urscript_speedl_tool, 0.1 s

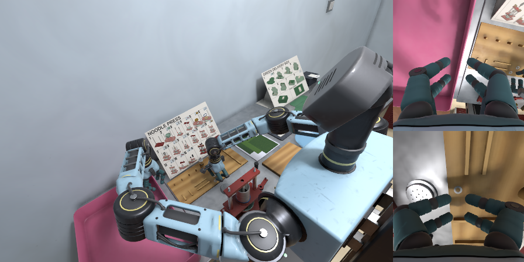R -28 807 628, 0 100 0, -57 0 82, 20, tips 18 -18 109, 19 18 109, -19 18 109, -19 -18 109. L -306 657 515, 0 100 0, 71 0 71, 28, tips 18 22 131, 19 -22 131, -19 -23 131, -19 23 131. Base. Camera 832, -11 61 79, 98 17 0

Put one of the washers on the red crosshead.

speedl(in_tool([0.003, 0.001, 0.074, 0.00, 0.00, 0.00]), a=5) # right
rq_move(210) # right
set_thumb([0.000, 0.000, 0.000]) # right
set_index([0.000, 0.000, 0.000]) # right
set_middle([0.000, 0.000, 0.000]) # right
set_ring([0.000, 0.000, 0.000]) # right
speedl(in_tool([0.000, 0.000, 0.000, 0.00, 0.00, 0.00]), a=5) # left
rq_move(190) # left
set_thumb([0.000, 0.000, 0.000]) # left
set_index([0.000, 0.000, 0.000]) # left
set_middle([0.000, 0.000, 0.000]) # left
set_ring([0.000, 0.000, 0.000]) # left
set_base([0.000, 0.000, 0.00])
